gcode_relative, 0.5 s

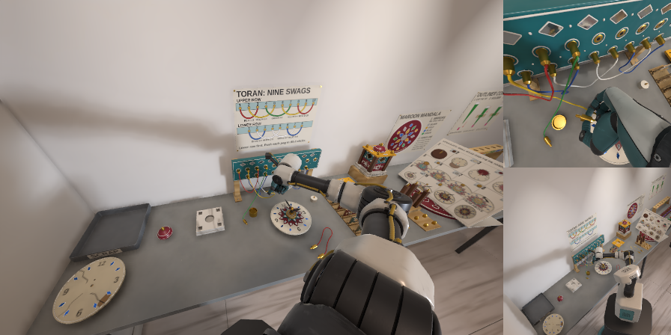R 411 -548 138, 21 51 -84, 23 -86 -46, 1, tips 17 34 106, 18 56 108, 6 45 63, -10 43 56, -22 42 51. Base. Head -45 35. Camera 55 -69 717, 58 -58 -58, -71 -71 0

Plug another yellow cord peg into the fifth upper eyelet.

G91 G1 X14.1 Y-56.5 Z47.8 A1.6 B-2.0 C-32.8 S0.0
